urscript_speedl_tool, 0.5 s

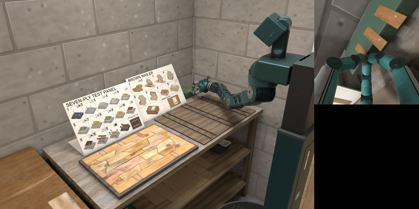R 249 811 1879, -59 56 58, 40 83 -40, 5, tips 0 -12 152, 10 6 152, -8 5 152. Base. Camera 867, -1 44 90, 100 3 0

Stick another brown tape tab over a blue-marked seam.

speedl(in_tool([0.000, -0.019, -0.014, 0.00, 0.00, 0.00]), a=5)
rq_move(251)
set_thumb([0.000, 0.001, -0.002])
set_index([-0.003, 0.000, -0.002])
set_middle([0.002, -0.002, -0.001])
set_base([0.000, 0.000, 0.000])
